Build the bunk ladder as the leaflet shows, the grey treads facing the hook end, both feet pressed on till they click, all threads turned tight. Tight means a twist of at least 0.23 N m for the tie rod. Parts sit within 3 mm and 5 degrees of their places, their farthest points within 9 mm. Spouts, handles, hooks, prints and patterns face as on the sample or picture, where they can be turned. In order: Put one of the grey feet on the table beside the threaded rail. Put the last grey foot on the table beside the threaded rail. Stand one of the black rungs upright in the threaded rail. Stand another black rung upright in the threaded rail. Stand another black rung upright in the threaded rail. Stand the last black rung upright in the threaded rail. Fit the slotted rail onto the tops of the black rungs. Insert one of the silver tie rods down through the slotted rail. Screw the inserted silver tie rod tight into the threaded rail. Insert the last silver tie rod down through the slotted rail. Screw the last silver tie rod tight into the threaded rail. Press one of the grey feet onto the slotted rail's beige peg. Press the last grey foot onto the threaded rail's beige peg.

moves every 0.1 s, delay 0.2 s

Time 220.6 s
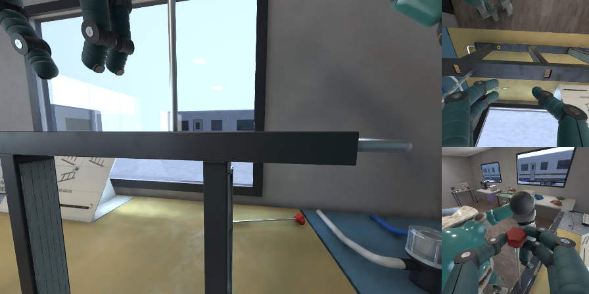C507 R492429287419533451449501586023t500479645i512522646m488516647e589463303 L463484289503597524401500515055t500536646i512465646m488464646e395453251 E485506

R500541501
R500542500
R499545500
R499546500500500499500
R500545500e512523493
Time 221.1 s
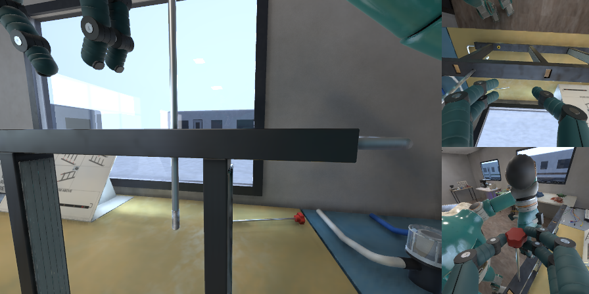C507 R491452288419533451448501586023t500479645i512522646m488516647e597477301 L463484289503597524401500515055t500536646i512465646m488464646e395453251 E485506

R500545500e512522492
R500545501
R499544501
R499540500
R500534500
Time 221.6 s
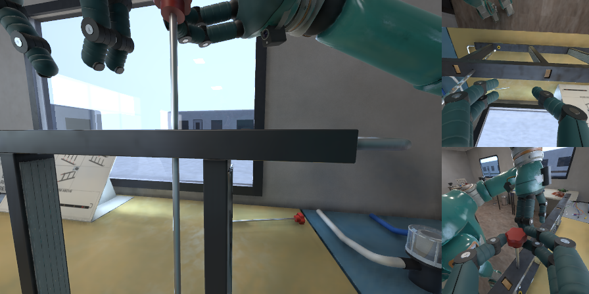C507 R491477288420534451448502586023t500479645i512522646m488516647e602491297 L463484289504597524401500515055t500536646i512465646m488464646e395453251 E485506

R500527501
R500521501
R500512500
hold
hold
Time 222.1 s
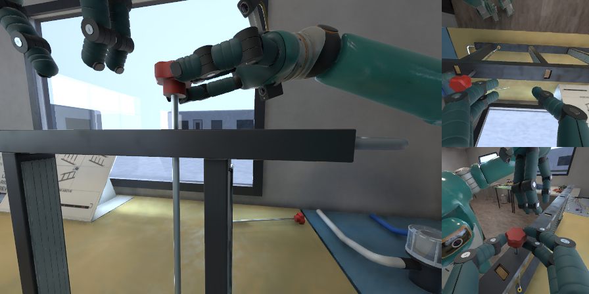C507 R491490288420534451448502585023t500479645i512522646m488516647e604499295 L463484289503597524401500515055t500536646i512465646m488464646e395453251 E485506

hold
E501509
E506532
E513561
E517582
E517583
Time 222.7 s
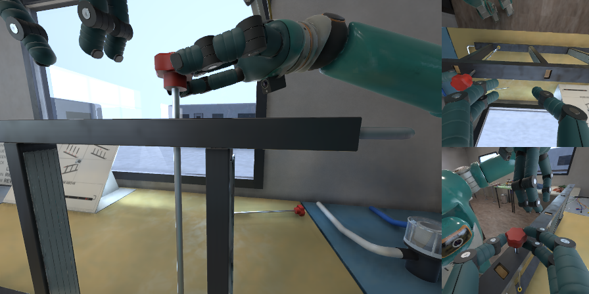C513 R493488287419534452450502587023t500479645i512522646m488516647e605496292 L465481290504597524401500517055t500536646i512465646m488464646e396450253 E486512

E513561
hold
hold
hold
hold
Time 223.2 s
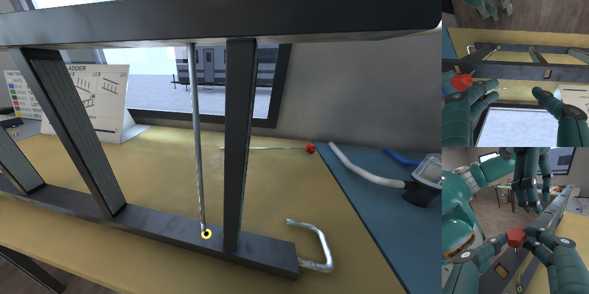C531 R496481288416534458456502590023t500479645i512522646m488516647e609489286 L469474292505597523403500523055t500536646i512465646m488464646e398444260 E490530

hold
hold
R500503500501500499500m500473486
R500505499
R500504499
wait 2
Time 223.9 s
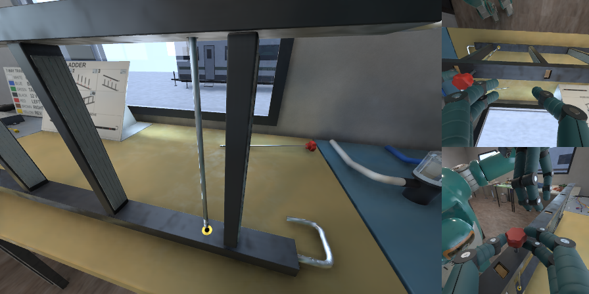C531 R496482288416535458456501590023t500479645i512522646m488516646e610489285 L469474292506597523403500524055t500536646i512465646m488464646e398444260 E490530

hold
R500501499
R500502499
R500503500
R500503500
R500503500
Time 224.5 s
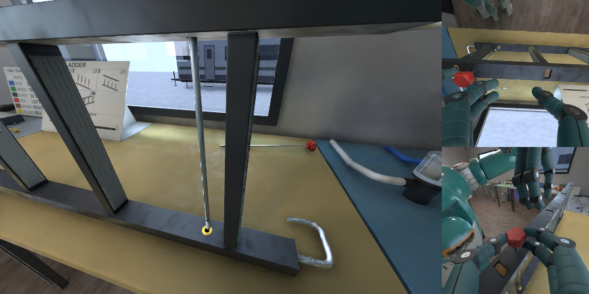C531 R496483288416535458456501590023t500479645i512522646m488516646e610490285 L469474292506597523403500524055t500536646i512465646m488464646e398444260 E490530

R500504500
R500504500
R500503500
hold
hold
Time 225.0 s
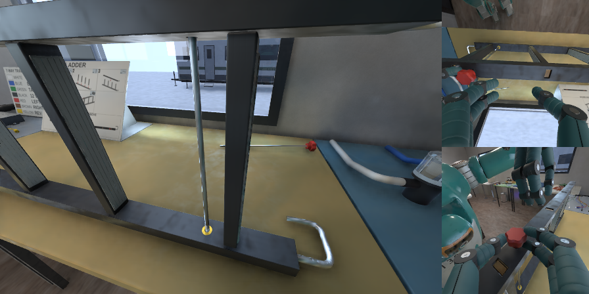C531 R496485288416535458456501590023t500479645i512522646m488516646e610491285 L469474292506597523403500524055t500536646i512465646m488464646e398444260 E490530

R500500500
hold
hold
R500502500
R500504500t500524490i500480493m500479491
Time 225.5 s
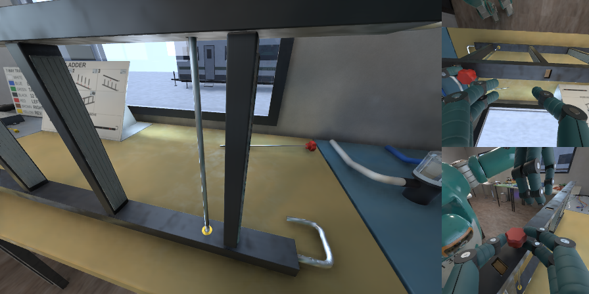C531 R496485287416535458456501590023t500479645i512522646m488516646e610491285 L469474292506597523403500524055t500536646i512465646m488464646e398444260 E490530

Rt500509497i500493498m500493497
Rt500499500i500501500m500501500
Rt500498500i500502500m500502500
Rt500498500i500503500m500503500
Rt500497500i500504500m500504500
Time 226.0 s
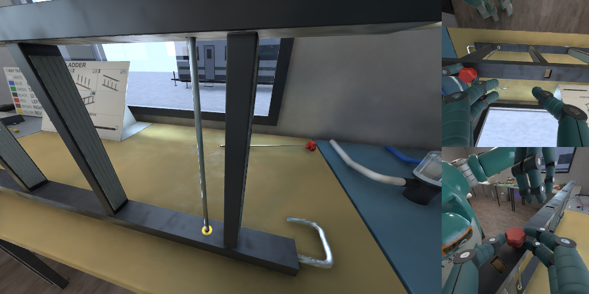C531 R496486287416535458456501590027t500476645i512523646m488517647e610492284 L469474292506597523403500524055t500536646i512465646m488464646e398444260 E490530

Rt500489500i500511500m500517500
Rt500489500i500508501m500519500
Rt500493500i500505500m500519499
Rm500506500
Rm500499500
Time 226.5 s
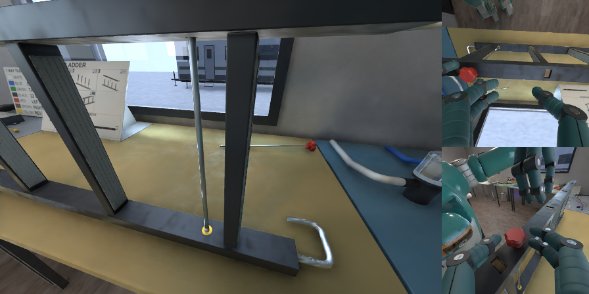C531 R496486288416535458456501590051t500466645i512532647m488535647e610492284 L469474292506597524403500524055t500536646i512465646m488464646e398444260 E490530

Rm500496500
Ri500501500
Rm500498500
hold
R501499500 L499500500500501500500t500501500
R505490503e504492499 L497500501500508501500e494493492
R510482505t500502500i500498500m500498500e506486500 L494500502500515501500e491492490
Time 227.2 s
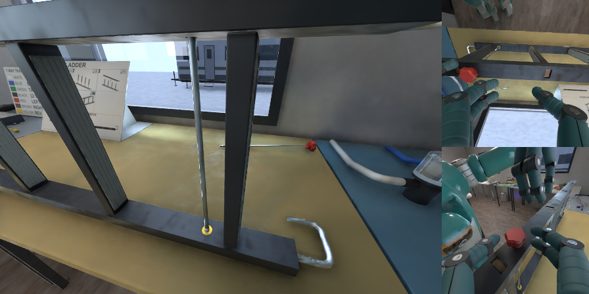C531 R496486287416535458456501590050t500466645i512533646m488533646e610492284 L469474292506597523403500524055t500536646i512465646m488464646e398444260 E490530

R512478505502500498500t500506499i500496500m500496500e505482501 L493500502500518501500e491499492
R511480505503499496500t500502500i500498500m500498500 L492503503499519502500
R506484503507499492500t500508498i500494499m500494499 L492500503500519502500
R500494500510498488500t500499500i500501500m500500501 L493502502500519501500
R495496497511497486500i500501500m500501500 L493502502501519501500
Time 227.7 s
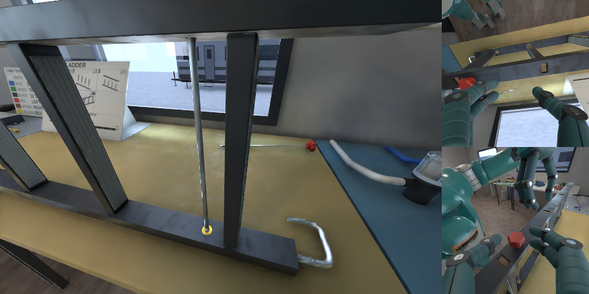C531 R501477290418540459455500589044t500469645i512530646m488531646e611482286 L465475293509597520414498551055t500537646i512465646m488464646e394444256 E490530

R493496497511497486500t500496501 L493502503501518501500
R493496497511498486500m500501500 L493502503501518501500
R494496497511498486500 L493503502501519501500
R495497497511497486500 L493504502501519501500
R496498498510496486500 L493503502501519500500
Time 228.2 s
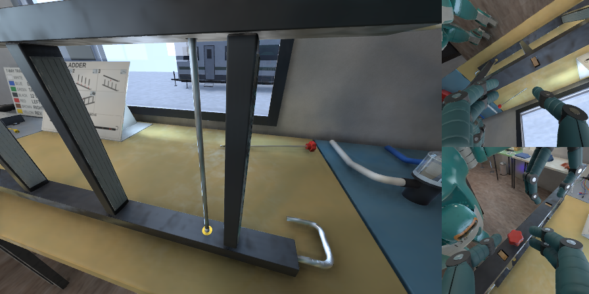C531 R500476289432565466451494587045t500468645i512530646m488531647e605470291 L462476294514598517434496575055t500537646i512465646m488464646e391447255 E490530

R497499499510496486500 L494504502501519500500
R498499499510496486500 L494504502502518500500
R497499498510496486500 L495505502502518500500e496505497
R495500497509496486500 L495505502502519500500
R493501497509495485500 L494505502502519500500
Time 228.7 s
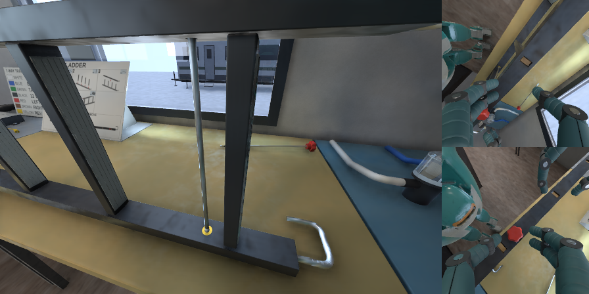C531 R498475288456587478442491581045t500468645i512531646m488531647e590454297 L459478295520597513468494595055t500537646i512465646m488464646e388453254 E490530

R492501497509495485500 L494505502502518500500
R492501496509496485500 L494506502502518499500
R494502496508495485500 L495506501503519499500
R495502497508495485500e472476497 L495505501503519499500
R497501499508495486500e477472493 L495504502503517499500
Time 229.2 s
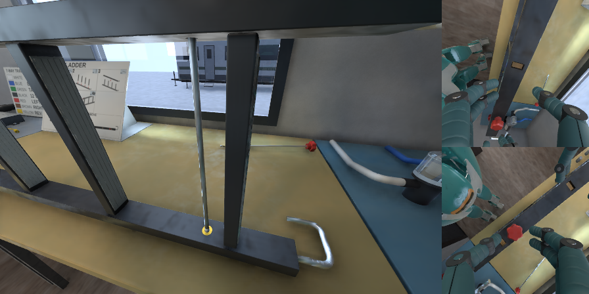C531 R495476287484598492433495574045t500468645i512531646m488531647e573444299 L456481296524597508503491600055t500537646i512465646m488464646e386458253 E490530

R499500499505497491500 L497503501502511499500
hold
hold
hold
R500500500500479500500e503493497 L499510500500499502500
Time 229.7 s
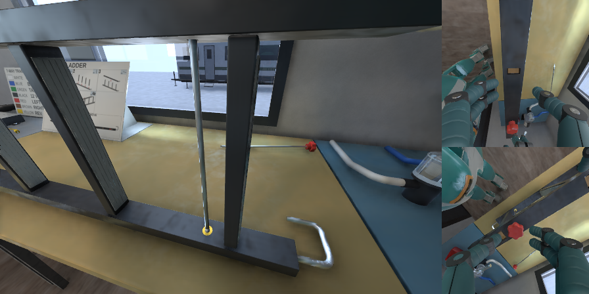C531 R495476287501600501429500570045t500468645i512531646m488531647e566436297 L454483296527596506523488596055t500537646i512465646m488464646e385460252 E490530

R499500500500457500500 L497519500499499502500
R499500500500449501500e501498499 L498519501499500501500
R500500500500449501500 L499515501
R501499500500448500500e501497499 L500512500
R500501500500448500500e500498500 L500512500t500496500i500504500m500504500
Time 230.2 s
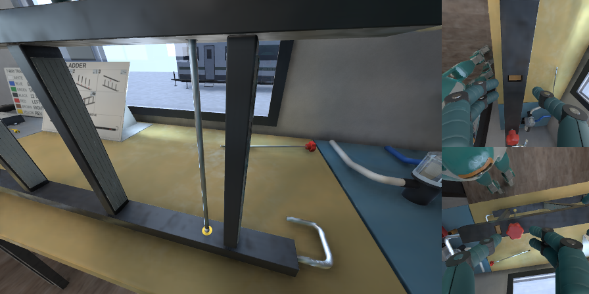C531 R495476287500600500402500518045t500468645i512531646m488531647e567436297 L453490297525597505523489597055t500537646i512465646m488464646e385463251 E490530

R500500500501448500500e499501501 L500508500t500495500i500505500m500505500e498501499
R500499500501449500500e500500500 Lt500495500
R500499500500449500500 Lt500495500i500505500m500505500
R500500500500448500500e501499499 Lt500494500i500505500m500505500
R500501500500448500500e501499499 Li500505500m500505500
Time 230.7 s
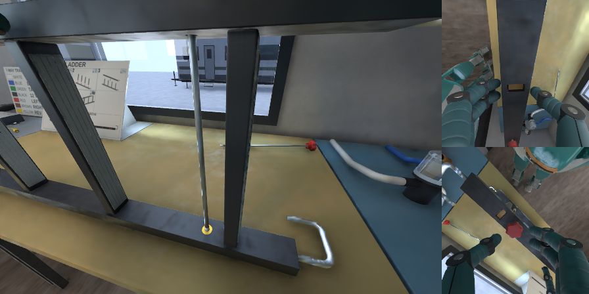C531 R495476287500600501430501429045t500468645i512531646m488531647e566436297 L453493296525597505523489597047t500533646i512469646m488469647e384464250 E490530

R500499500500448500500e501495498 Lt500494500i500501500m500505500
R500501500500449500500e500501501 Lt500494498i500504499m500504499
R500501501500449501500e500500500 Lt500481493i500515496m500514496
R500500500501448501500e500500500 Lt500469486i500525492m500523492
R500499500501448500500e499501500 Lt500466483i500528490m500527490
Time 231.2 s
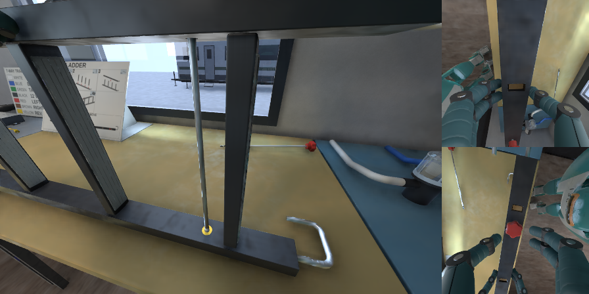C531 R495476287500600500519500402045t500468645i512531646m488531647e567435297 L453494297525597505523489597039t500528646i512471647m488472647e384464251 E490530

R500500500500448500500e499500500 Lt500466484i500528490m500527490
R500499500500448500500
R500501500500448500500e497509504
R500502500500452500500
R501508500500470500500
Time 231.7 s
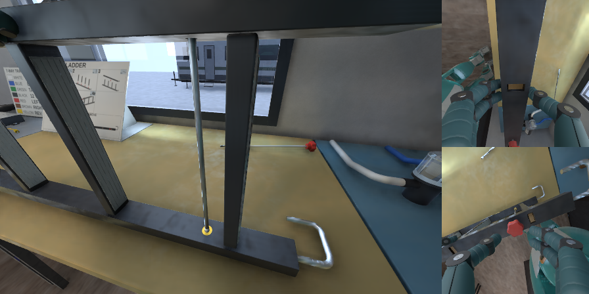C531 R495476287501600500592499461045t500468645i512531646m488531647e566437298 L453494296525597505523489597036t500526645i512472646m488473646e384464251 E490530

R501514500
R501515500
R501513500
R500511500
R500510500
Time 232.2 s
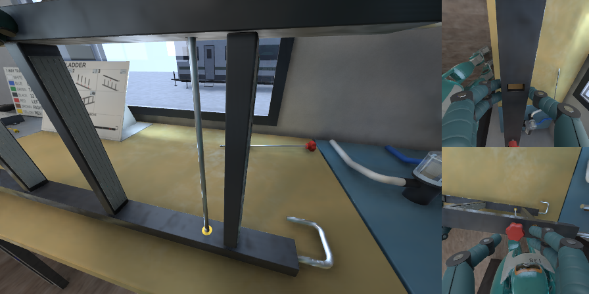C531 R495481287501600500600499496045t500468645i512531646m488531647e566442299 L453494296525597505523489597036t500526645i512472646m488473646e384464251 E490530

R500507500
hold
hold
hold
hold
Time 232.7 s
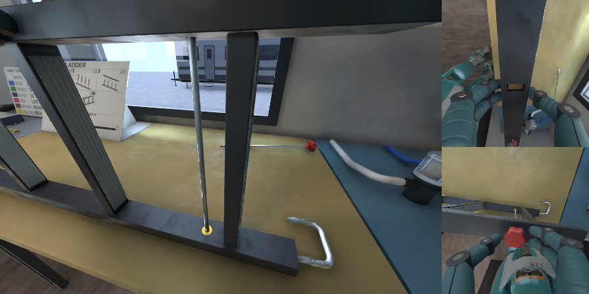C531 R495485287501600500600499496045t500468645i512531646m488531647e566444300 L453494296525597505523489597036t500526645i512472646m488473646e384464251 E490530

hold
L499498500
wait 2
R500499501500501500500t500504500i500497500m500496500
R500499501500503500500i500496500m500495500
R500499501500504500500t500505500m500495500
R500500500500503500500t500505500i500496500m500495500
R500500500500503500500t500504500i500496500m500495500
R500500500500504500500t500504500m500495500
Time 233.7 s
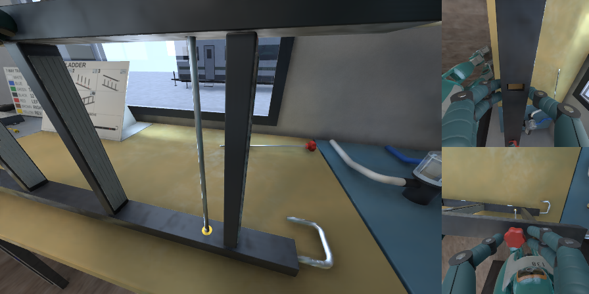C531 R495485287501600500600499491036t500473645i512527646m488526647e566444300 L453494296525597505523489597036t500526645i512472646m488473646e384464251 E490530

R500500500500504500500t500499500i500496500m500495500
R500500500500507500500t500499500i500496501m500495500e502495498
R501501500500524500500m500495500
R500500500500542500500i500496500m500495500
R500500500500551500500i500495500m500500499e503488496
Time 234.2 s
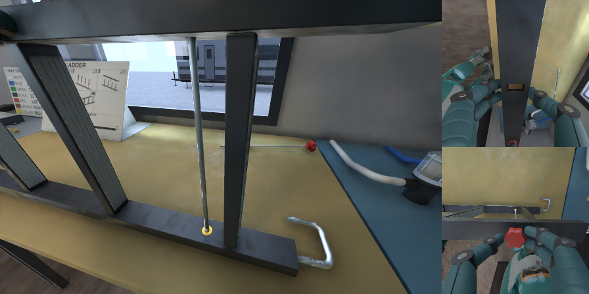C531 R495485287500600500596500472031t500473646i512522647m488520647e567442299 L453494296525597505523489597036t500526645i512472646m488473646e384464250 E490530

R499500500500553500500i500494500
R499500499500554500500t500501500i500499500m500497499e502486495
R499500499500554500500t500506498i500497498m500492498
R499500500500553500500t500511497i500493497m500488497e502486494
R499500500500553500500t500513496i500491496m500487496
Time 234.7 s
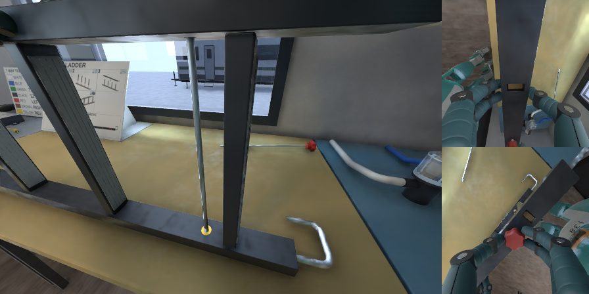C531 R496485287500600500529500404028t500474645i512518647m488520647e569435297 L453494297525597505523489597036t500526645i512472646m488473646e384464251 E490530

R499499500500554500500
R499499500499553500500t500509497i500493498m500489497e501487494
R500499500500553500500t500507498i500495499m500490497
R500500500500554500500t500509498m500489497e501485492
R500500500500554500500t500507498m500490497
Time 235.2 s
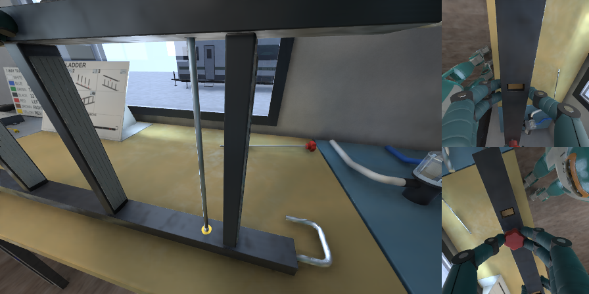C531 R495485287500600500435500424025t500476645i512517646m488519647e569428293 L453494297525597505523489597036t500526645i512472646m488473646e384464251 E490530

R501499500500553500500t500509498i500494498m500489497e500485491
R501500500500553500500t500510497i500493498m500488496 Lt500468485m500528490
R501500500500553500500t500511496i500492497m500487495e500484490
R501500500499554500500
R501500499499554499500
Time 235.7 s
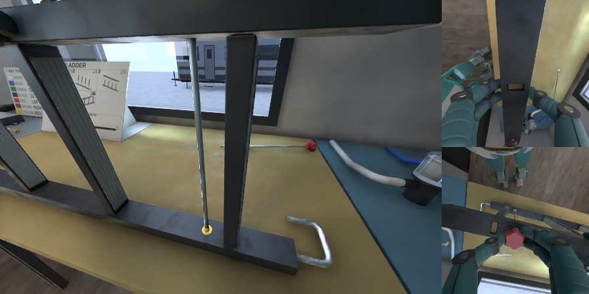C531 R495485287500600501401500513025t500476645i512517646m488519647e570420289 L453494296525597505523489597036t500526645i512472646m488473646e384464250 E490530

R501500499500553499500m500486496e499484489
R502500499500553500500
R502500498500553500500
R501500498499554499500e495484488
R501500498499554499500
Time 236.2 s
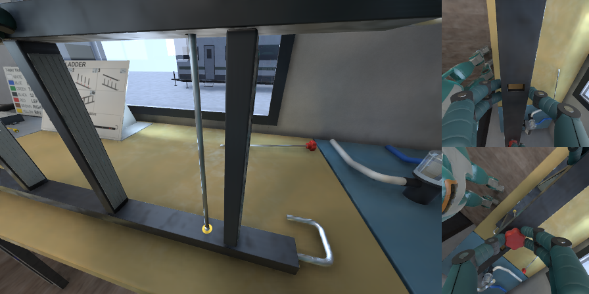C531 R495484288500600501458499591024t500477645i512517646m488519647e569412283 L453493296525597505523489597036t500526645i512473646m488473646e384464251 E490530

R501500498500553500500e494484485
R501500498499553500500
R501500498499553500500e493485485
R500500498500553499500e494488488
R500500498500550499500t500508498i500495499m500490497
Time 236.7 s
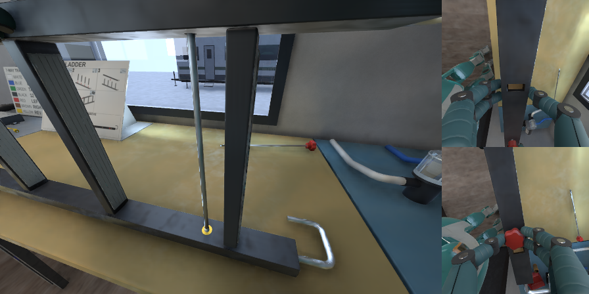C531 R495484288500600500554500584024t500476645i512517646m488519647e565404276 L453493296525597505523489597036t500526645i512473646m488473646e384464251 E490530

R500500499499531500500t500503499i500498499m500496499
R500500499499511500500t500499500i500501500m500501500
R500500499500502500500t500498500i500502500m500502500
Rt500497500i500504500m500503500
Rt500496500i500505500m500504500
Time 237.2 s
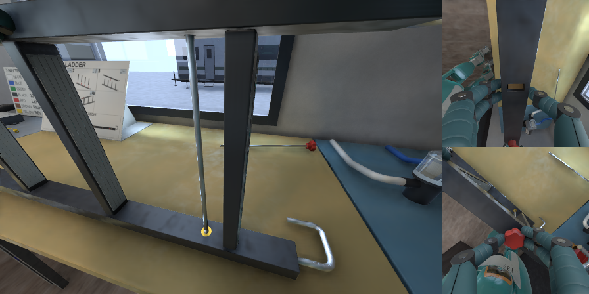C531 R495484288501600500587499549028t500475645i512518646m488520647e564402273 L453493296525597505524489597036t500526645i512472646m488473646e384464251 E490530

Rt500492500i500513500m500511499
Rt500495500i500514500m500509499
Rt500498500i500510500
Ri500503500
R500500500500496500500
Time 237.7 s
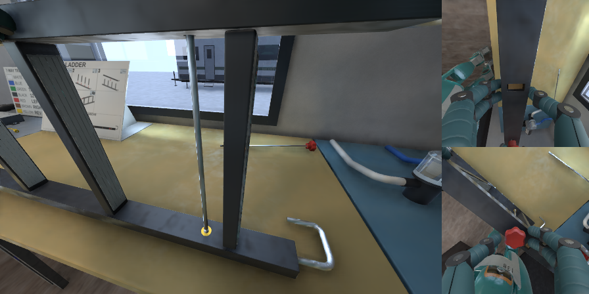C531 R495484287501600500587499550046t500468645i512532646m488530647e564401273 L453493296525597505524489597036t500526645i512473646m488473646e384464251 E490530

R500500500500477500500
R500500500500456501500i500499500
R500500500500447501500
R501500500500445500500e506516516
R501500500500445500500
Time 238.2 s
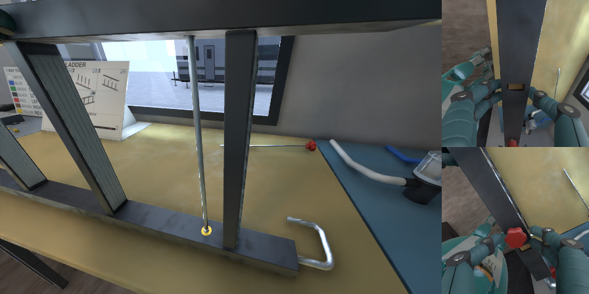C531 R495484287500600500549500587046t500469645i512531646m488531646e567407279 L453493296525597505524489597036t500526645i512473646m488473646e384464251 E490530

R500499500500445500500e504514512
R500501500500445500500
R500500500500445500500e504514511
R500499500500445500500
R500500500500445500500
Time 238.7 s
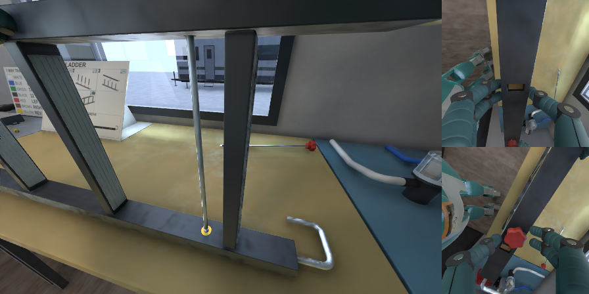C531 R495484287500600500450500586045t500469645i512531646m488531646e569415285 L453493296525597505524489597036t500526645i512473646m488473646e384464251 E490530

R500500500500445500500e502515510
R500500500500445500500
R500500500500445500500e501513508
R500501500500445500500
R500500500500445501500
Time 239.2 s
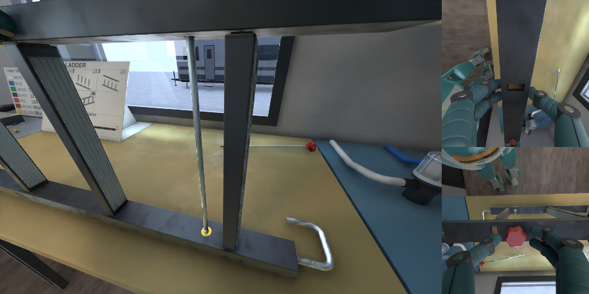C531 R495485287500600500400500501045t500469645i512531646m488531646e570424291 L453494296525597505524489597036t500526645i512473646m488473646e384464251 E490530

R500500500500445501500e500513507
R501500500501445500500
R500500500501445500500
R500500500500445500500e498513506
R500500500500445500500
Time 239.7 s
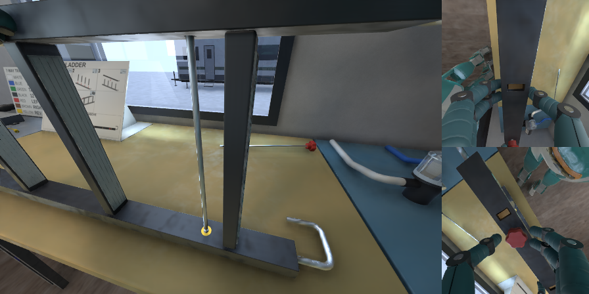C531 R495485287500600500448500415045t500469645i512531646m488531646e569432295 L453493296525597505523489597036t500526645i512473646m488473646e384464251 E490530

R500500500501445500500
R500500500500445500500e497512505
R500500500500445500500
R500500500500445500500 Lt500468486i500529489
R500500500501445500500e497512504
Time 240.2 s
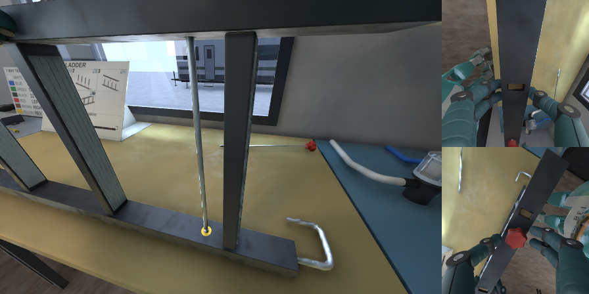C531 R495485287500600500547500412045t500469645i512531646m488531646e568439298 L453494296525597505523489597036t500526645i512473646m488473646e384464251 E490530

R501499500501445501500
R501500500500445500500
R500501500500449500500e496511504
R500500500500468500500
hold
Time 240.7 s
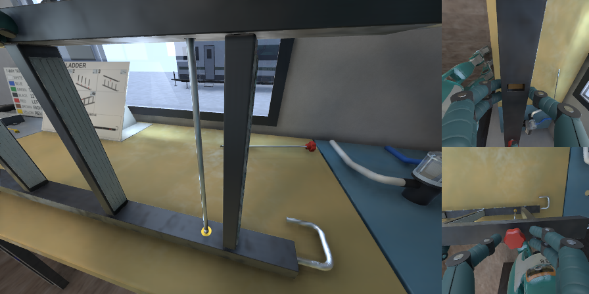C531 R495485287500600500600500493045t500469645i512531646m488531646e566446300 L453494296525597505524489597036t500526645i512473646m488473646e384464251 E490530

R500499500500498500500
hold
hold
R499501499500502500500t500503500i500496500m500496500
R499501499500503500500t500504500m500495500
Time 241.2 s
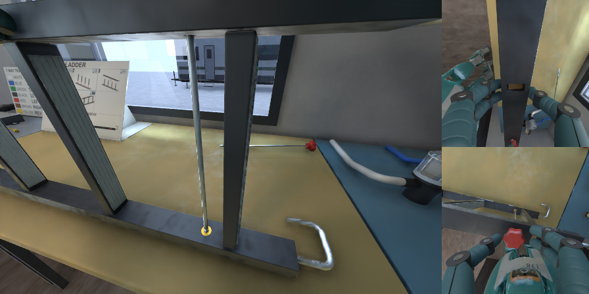C531 R495484287501600500600499503045t500469645i512531646m488531646e566446301 L453493296525597505523489597036t500526645i512473646m488473646e384464251 E490530

R499501499500503500500t500504500i500496500
R500500500500504500500t500504500i500496500m500495500
R500500500500504500500t500504500i500496500m500495500
R500500500500504500500t500504500i500496500
R500500500500503500500t500499500i500496500m500495500
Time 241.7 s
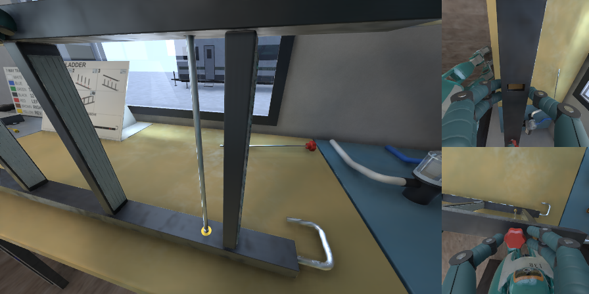C531 R495485287500600500600500497035t500473645i512526646m488525646e566446301 L453493296525597505523489597036t500526645i512473646m488473646e384464251 E490530

R500500500500507500500i500496500m500495500
R501500500500525500500i500496500
R500500500500543500500i500496500m500499500e504489496
R500500500500552500500i500496500m500501500
R500499500500554500500i500496500
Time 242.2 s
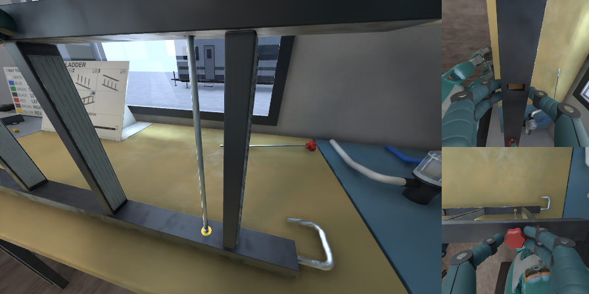C531 R495485287500600500592500461031t500472645i512520646m488520647e566444300 L453494296525597505523489597036t500526645i512473646m488473646e384464250 E490530

R499500500499554500500t500504499i500498499m500495498e503487496
R499500499500554500500t500509498i500495498m500491498
R499500500500554500500t500513496i500491497m500488496
R499500500500554500500m500489497e502486494
R499499500500555500500t500510497i500491497m500488497
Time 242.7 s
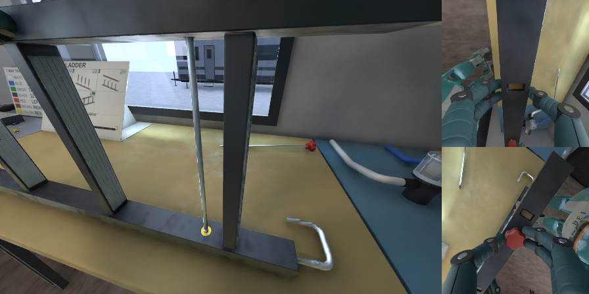C531 R495485287500600500526500403026t500476644i512519646m488520646e568438298 L453494296525597505523489597036t500526645i512473646m488473646e384464251 E490530

R499499500500555500500
R499499500499554500500e501486494
R499499500500554500500
R500500500500554500500t500511497i500492498
R500500500500554500500e501485492
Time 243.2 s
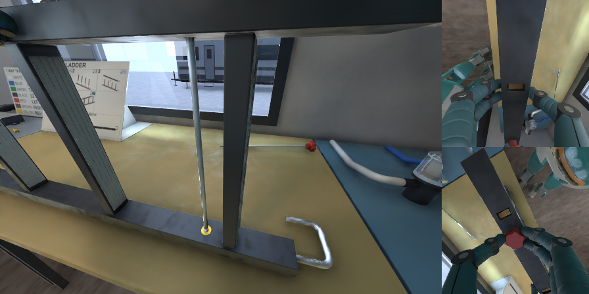C531 R495485287500600500424500435025t500476644i512518646m488519647e569429294 L453493297525597505523489597036t500526645i512473646m488473646e384464251 E490530

R500500500500554500500
R501500500500554500500
R501500500499554500500e500484490
R501500500499554500500
R501500499500554499500
